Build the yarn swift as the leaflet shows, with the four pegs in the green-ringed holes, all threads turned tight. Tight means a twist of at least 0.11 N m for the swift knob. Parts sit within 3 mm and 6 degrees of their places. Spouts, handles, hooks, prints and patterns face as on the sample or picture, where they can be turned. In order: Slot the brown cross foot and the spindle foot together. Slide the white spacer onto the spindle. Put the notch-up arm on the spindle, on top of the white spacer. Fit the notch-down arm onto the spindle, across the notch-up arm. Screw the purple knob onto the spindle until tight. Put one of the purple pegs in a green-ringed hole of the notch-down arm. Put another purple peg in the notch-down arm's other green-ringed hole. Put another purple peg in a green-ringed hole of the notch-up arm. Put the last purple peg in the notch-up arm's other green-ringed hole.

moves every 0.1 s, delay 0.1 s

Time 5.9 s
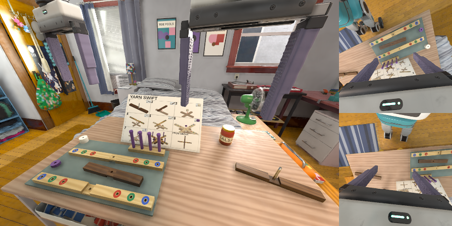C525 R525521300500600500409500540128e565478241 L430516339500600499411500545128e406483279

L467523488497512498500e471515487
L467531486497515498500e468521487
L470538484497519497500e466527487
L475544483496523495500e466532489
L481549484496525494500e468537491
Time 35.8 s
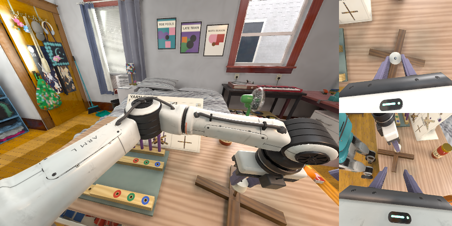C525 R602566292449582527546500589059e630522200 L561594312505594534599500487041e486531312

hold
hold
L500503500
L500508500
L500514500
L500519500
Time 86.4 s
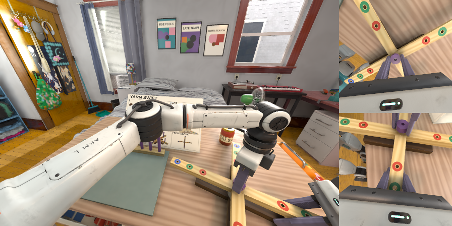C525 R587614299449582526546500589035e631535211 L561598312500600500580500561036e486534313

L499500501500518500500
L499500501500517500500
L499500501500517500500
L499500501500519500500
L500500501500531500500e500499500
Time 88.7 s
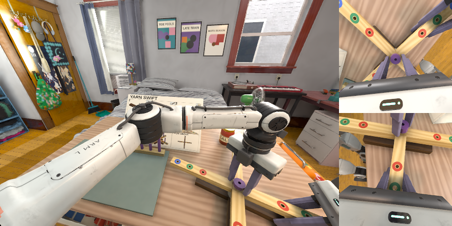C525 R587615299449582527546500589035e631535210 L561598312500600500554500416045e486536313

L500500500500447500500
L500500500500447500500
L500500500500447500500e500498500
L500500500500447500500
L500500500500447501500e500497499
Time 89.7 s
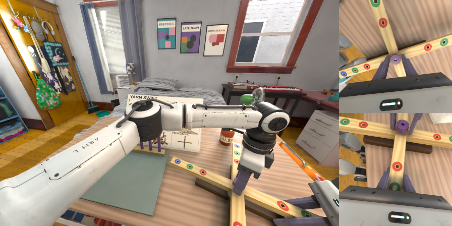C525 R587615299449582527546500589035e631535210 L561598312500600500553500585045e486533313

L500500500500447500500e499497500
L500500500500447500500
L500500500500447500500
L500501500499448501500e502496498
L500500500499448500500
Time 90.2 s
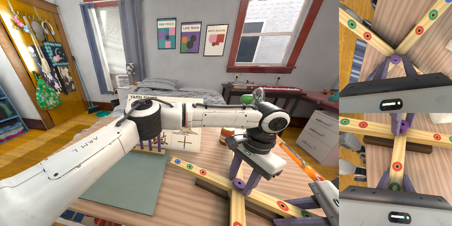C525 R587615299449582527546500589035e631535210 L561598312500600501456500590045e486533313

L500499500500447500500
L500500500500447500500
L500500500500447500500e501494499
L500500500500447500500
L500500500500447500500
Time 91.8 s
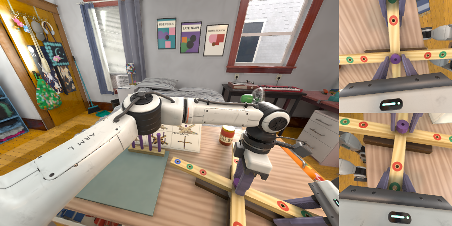C525 R587615299449582527546500589035e631535210 L561598312500600500462500408045e486528312

hold
hold
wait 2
L500500500500523500500e500500500
L500500500500545500500
L500500500500552500500e501502500
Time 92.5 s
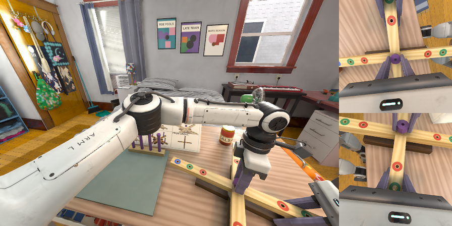C525 R587615299449582527546500589035e631535210 L561598312500600500449500414036e486528312

L500500499499553500500
L500500499500553500500
L500500499500553500500
L500500500499553500500e500501500
L500500500500553500500
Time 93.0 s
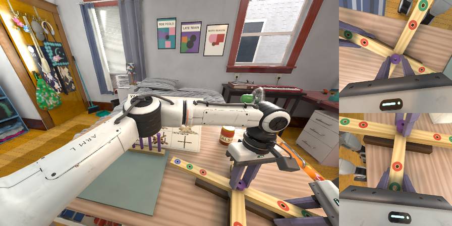C525 R587614299449582527546500589035e631535210 L561598312500600500400500497036e486530312

L499500500500553500500
L499500500500553500500
L499500500500553500500e499503501
L499500500500553500500
L499500500500553500500
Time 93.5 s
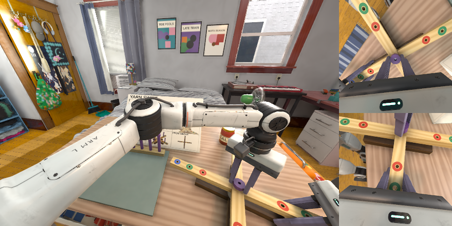C525 R587615299449582526546500589035e631535210 L561598312500600500444500583036e486532313

L499500500500553500500e501500500
L499500500500553500500
L499500501499553500500
L499500501499553500500
L499500501500553500500e498502501
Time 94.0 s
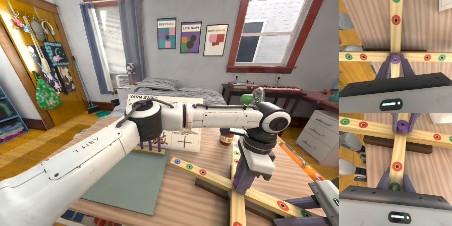C525 R587615299449582526546500589035e631535211 L561598312500600500541500591036e486534313

L499500501500553500500
L499500501500552500500e500499500
L500500501500552500500
L500500501500551500500
L500500501500538500500
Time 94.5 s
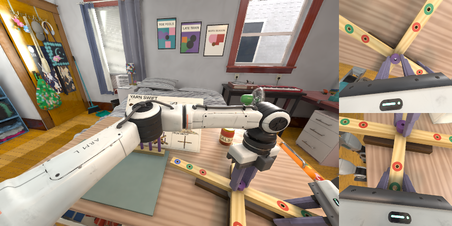C525 R587615299449582526546500589035e631535211 L561598312500600500599500515036e486535313

L500500501500524500500
L500500501500519500500
L500500501500518500500e499498500
L500500500500517500500
L500500500500519500500
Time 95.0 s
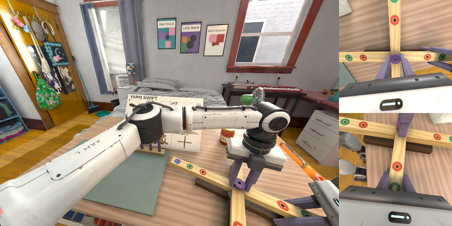C525 R587615299449582526546500589035e631535211 L561598312500600500593500463036e486535313

L500500500500532500500
L500500501500546500500e499499500
L500500500500552500500
L500500500500549500510
L500500500500530500509
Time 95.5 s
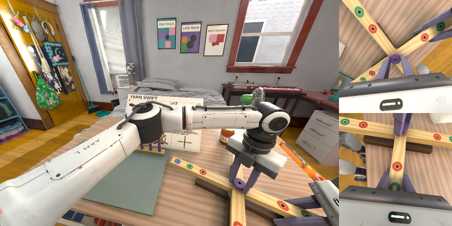C525 R587615299449582526546500589035e631535210 L561598312500600500548500412036e486536313

L500500500499511500500
hold
hold
hold
hold
hold
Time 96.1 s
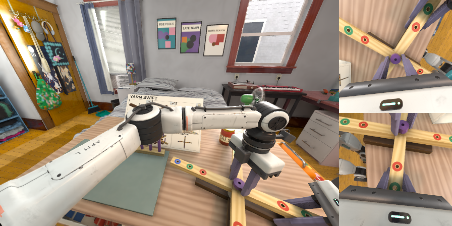C525 R587615299449582527546500589035e631535210 L561598312500600500522500403045e486536313

L500500500500477500500
L500500500501455500500e500496500
L500500500501448500500
L500500500500447500500
L500500500500447500500e500499500
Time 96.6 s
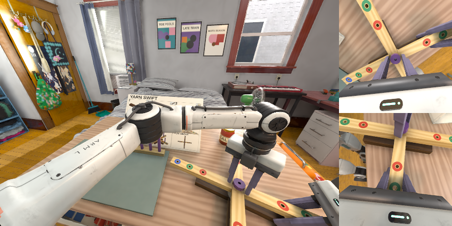C525 R587615299449582527546500589035e631535210 L561598312500600500576500435045e486536313

L500500501500447500500
L500500500500447500500e500498500
L500500500500447501500
L500500500500447501500e500497499
L500500500500447500500
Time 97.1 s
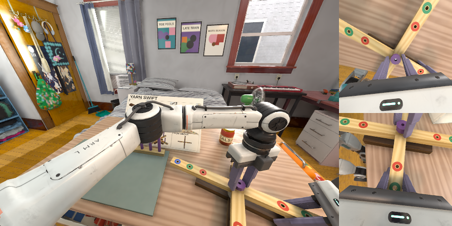C525 R587615299449582527546500589035e631535210 L561598312500600500595500530045e486535313

L500500500500447500500
L500500500500447500500e501495499
L500500500500447500500
L500500500500447500500
L500500500499447500500
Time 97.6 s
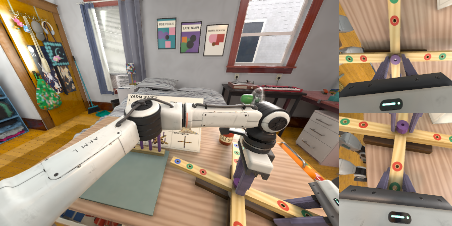C525 R587614299449582527546500589035e631535210 L561598312500600500525499597045e486533313

L500500500500447500500e502495499
L500500500500447501500
L500500499500447501500
L500500499500447500500
L500500500500447500500e499496500
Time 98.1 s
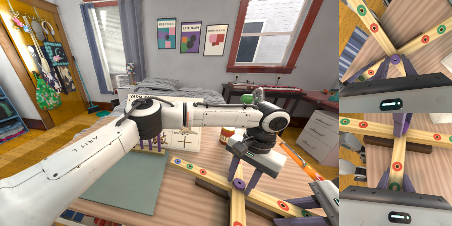C525 R587614299449582527546500589035e631535210 L561598312500600500431499573045e486532312

L500500500500447500500
L501499500500447500500
L500500500500447500500e500495499
L500500500500447500500
L500500500500448500500
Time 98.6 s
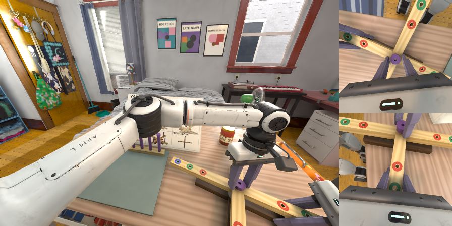C525 R587614299449582527546500589035e631535210 L561598312500600500402500480045e486530312

L500500500500448500500
L500500500500447500500e500494499
L500500500500450500500
L500500500500469500500
hold
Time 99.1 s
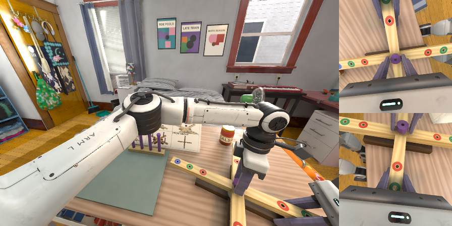C525 R587615299449582527546500589035e631535210 L561598312500600500458500409045e486528312

hold
L500499500500500500484
hold
hold
hold
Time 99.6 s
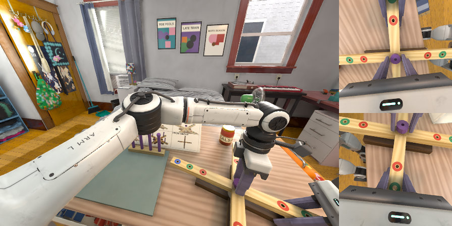C525 R587615299449582527546500589035e631535210 L561598312500600500462500408045e486528312

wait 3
L500501500500500500494
hold
hold
L500501500500523500500
L500501500500545500500e499504501
L500501500500552500500
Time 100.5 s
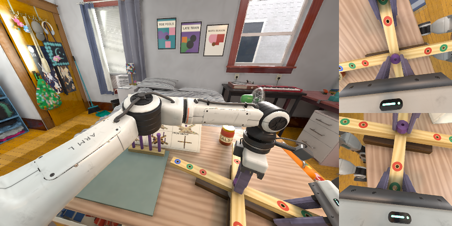C525 R587615299449582527546500589035e631535210 L561598312500600500441500419034e486528312

L500501500500553500500e499504501
L500501500500553500500
L500501500500550500500
L500501500500538500500e500501500
L500501500500525500500
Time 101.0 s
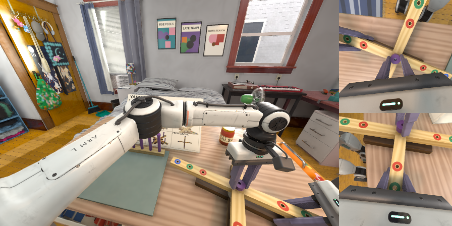C525 R587615299449582527546500589035e631535210 L561598312500600500400500502034e486531312

L499501500500519500500
L499501500500517500500
L499500500500517500500
L499500500500517500500
L499500500500517500500
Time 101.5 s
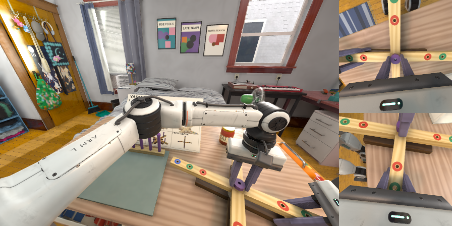C525 R587615299449582527546500589035e631535210 L561598312500600500407500538034e485531313

L500500500499517500500
L500501500499517500500
L500501500500517500500
L499501500500518500500e500498500
L499501500500520500500
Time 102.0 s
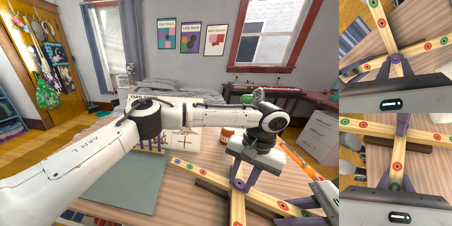C525 R587615299449582527546500589035e631535210 L561598312500600500425500566034e486532313

L499501500500532500500
L499501500500545500500
L499501500500551500500e502501500
L499501500500553500500
L499501500500553500500
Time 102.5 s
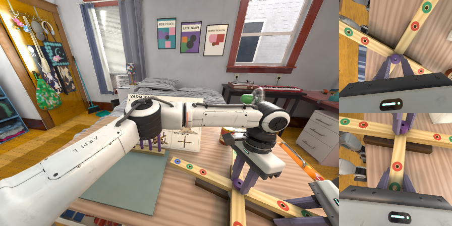C525 R587614299449582527546500589035e631535210 L561598312500600500491500600034e486532313

L499501500500553500500
L499501500500553500500e499501501
L499501501500553500500
L499501501500553500500
L500501501500553500500
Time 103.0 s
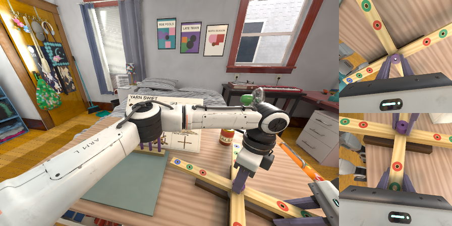C525 R587615299449582526546500589035e631535211 L561599312500600500580500561034e486535313

L500501501500553500500e499501500
L500501501500550500500
L500501501500538500500
L500501501500524500500
L500501501500518500500
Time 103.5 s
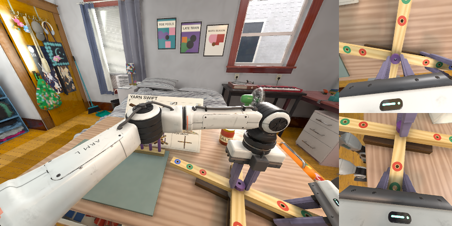C525 R587615299449582526546500589035e631535210 L561598312500600500598500480034e486535313

L500501501500518500500
L500500501500518500500
L500500501500517500500e499498500
L500501501500517500500
L500501501500517500500
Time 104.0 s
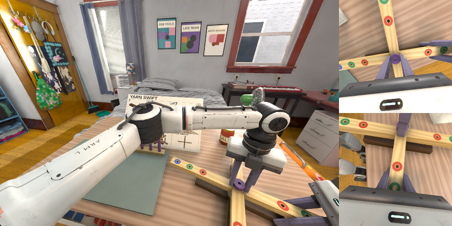C525 R587615299449582526546500589035e631535210 L561598312500600500586500449034e486536313

L500501500500517500500
L500501500500518500500
R500500500500499500500 L500500500500497500500
hold
hold
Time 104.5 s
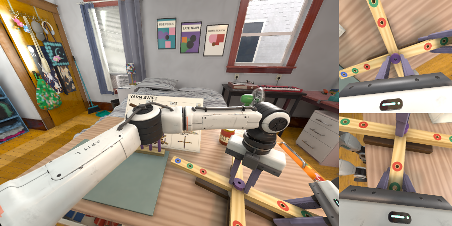C525 R587615299449582527547500588035e631535210 L561598312500600501579500439035e486536313

hold
hold
L500500501500504500500
L500500501500507500500
L500500500500506500500
R500500500
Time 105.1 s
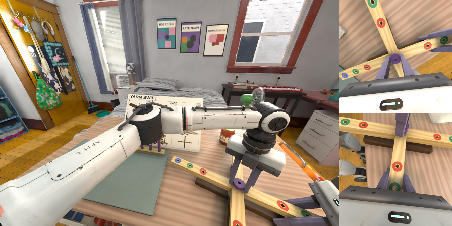C525 R587615299449582527547500588035e631535210 L561598312500600500575500434035e486536313

hold
hold
L500500500500517500500
L500500500500534500500e499498500
R500500500500500500500 L500500500500497500500
hold
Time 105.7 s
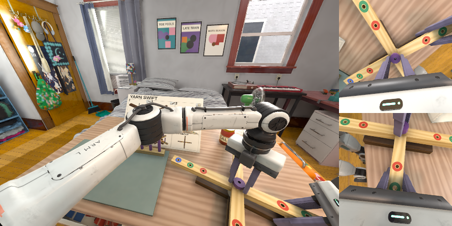C525 R587615299449582528548500587035e631535210 L561598313500600501558501418037e486536313

hold
L500500500500501500492
hold
L500500500500500500514
hold
hold
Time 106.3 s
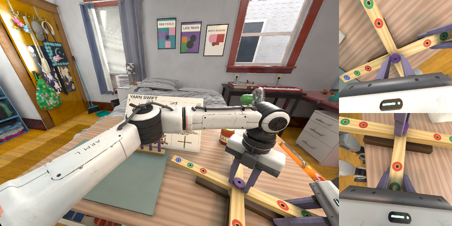C525 R587614299449582527548500588035e631535210 L561598313500600501571501429036e486536313

hold
hold
hold
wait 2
R499500500500499500524 L500495500
L500489500
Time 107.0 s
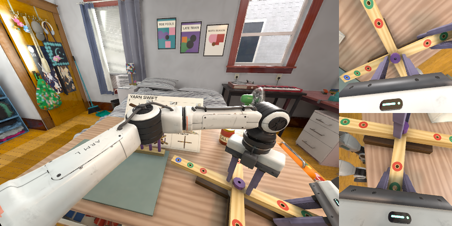C525 R587614299449582527548500588035e631535210 L561598313500600501571501429050e486536313

L497479500500499500500
L492472501499497501500
L480473504498492502500
R501500500 L469477505497486503500
L463484506496483503500
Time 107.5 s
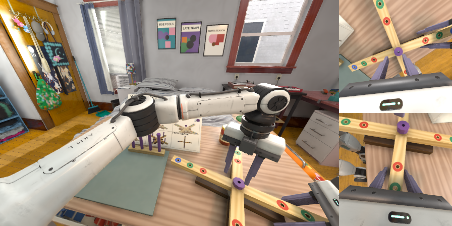C525 R587615299449582527547500588059e631535210 L555586314498600499577501436050e483531314

R500499500 L462491506495483503497
R500495500 L462495506495483503500e467499513
R500489500 L463496507495483503500e466496511
R500478500 L464496508495483503500e466497509
R500468501500500500497 L465497510495483502500e467498507
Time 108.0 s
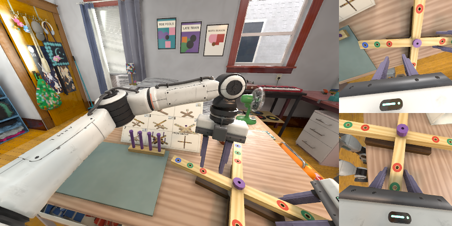C525 R587611299449582527547500588059e631535209 L534581317496599489593500464047e465530321

R499459505500501501500 L467497512495483502500
R497454512501503502500 L468497513494483502500
R494461528502506504500e496486514 L468497515494483501500
R491474543503508505500e494488526 L469497516495483501500
R490488552505510506472e494497529 L470497517495483500500
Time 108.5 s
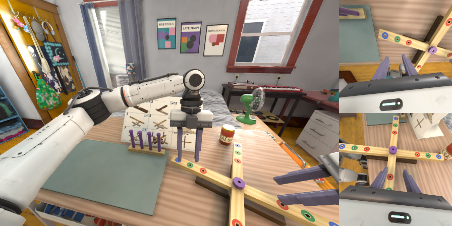C525 R585590308448579532553501585056e630528210 L516579324500598478600500497047e446530324

R490499554506512507460e493503532 L471497518495483500497
R490504555506512507479 L471496518495483500500
R490506553506512506491 L471496519495483500500
R492506546506511505500 L472497520495483499500
R494505538505509504495 L473497520495483498500
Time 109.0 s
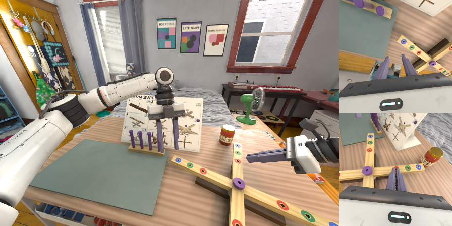C525 R579590336447569550569501572003e626529228 L499577334509595470595500530044e429533323

R496504527504506503500 L473496521496483498500
R498503516503504501500 L473496522496483498500
R500501507 L473496522496483498500e480499493
L473497521496483498497
R500500500 L473497522496483497497
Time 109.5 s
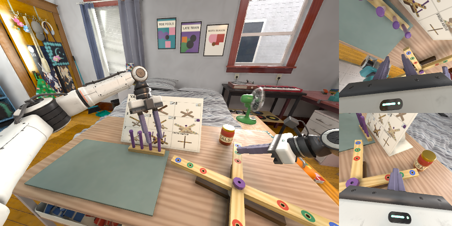C525 R578591347449565557575500566000e623532235 L484575346524591468580500559044e416534319

L473496522496483497500
L473496523497483497500
L474497523497483497500
L473497523497483496500
L473498523498483496500
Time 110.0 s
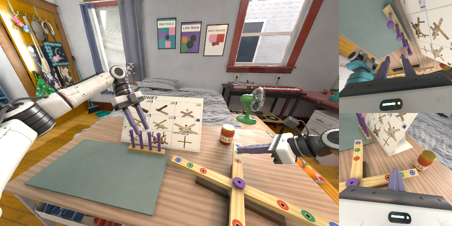C525 R578590347450564557575500566000e623532235 L469573358541587472557500582041e407536315

L473499524498483496500e489499494
L475500523498484496500e490499493
L478504520499486497500
L482508516500489498500
L489510510500493498500
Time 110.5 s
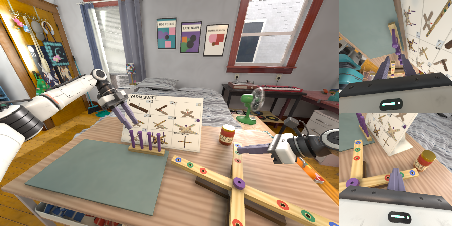C525 R578591347450564557575500566000e623532235 L456574370554583483530500595041e401537312

L496510504
hold
L501502500
L500500500
hold
L500501500
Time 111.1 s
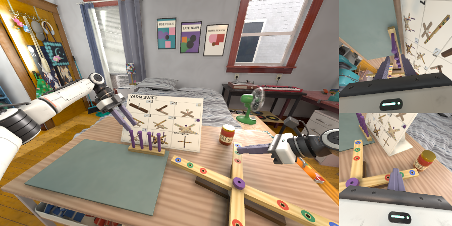C525 R578591347450564557575500566000e623532235 L454577372556582485526500596041e399539311

L500505499
L499511499500499500500
L499521500
L499530500
L500534500
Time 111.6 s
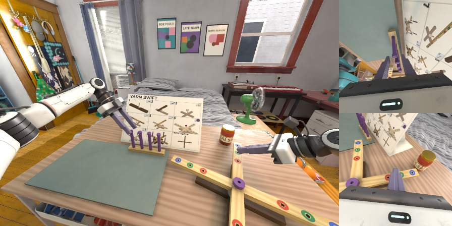C525 R578591347450564557575500566000e623533235 L454584372556582485526500597041e398541310

L500533500
L500525500
L500515500
L500506499500500501500
hold
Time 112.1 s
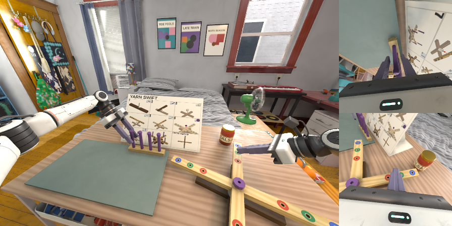C525 R578591347450564557575500566000e623532235 L454597371556582485526500597041e397546309

hold
L499500501500500500466
hold
hold
hold
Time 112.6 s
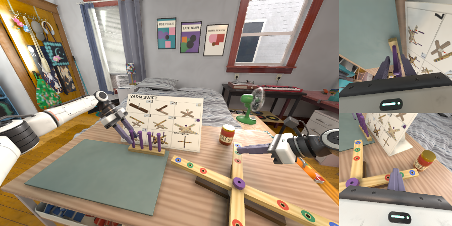C525 R578591347450564557575500566000e623532235 L453597372555582485526500597031e397546309

hold
hold
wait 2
R500503501 L501495500e499494499
R500507502500499501500 L501489500
R500511502 L500481500
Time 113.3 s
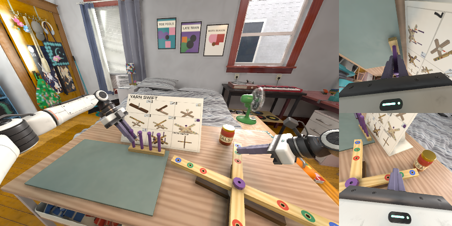C525 R578592347449564557575500566000e623533235 L454596371555582485526500597015e397545309

R500513501 L500475499
R500511500 L502471496
R500507500 L504471491
L508474482500501500500
L513478472
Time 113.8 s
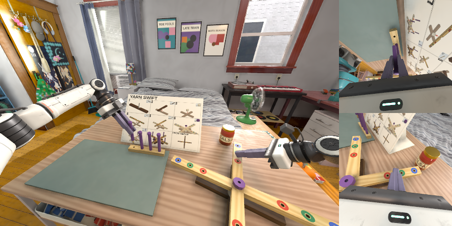C525 R578597348448564557574500567000e623537237 L455582369555582486526500597015e396541308

L517485463499502499500
L520491457499502499500
L523495454499502499500
L526498454499503500500
L529499455
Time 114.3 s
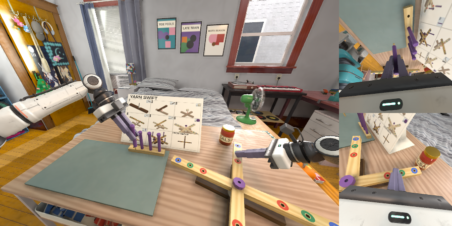C525 R578597348448564557574500567000e623537237 L466576347555582484528500596015e387541300

L532499457499502499500
L534498458499503499500e501495499
L536498460
L538498462500502500500
L539499463499503500500
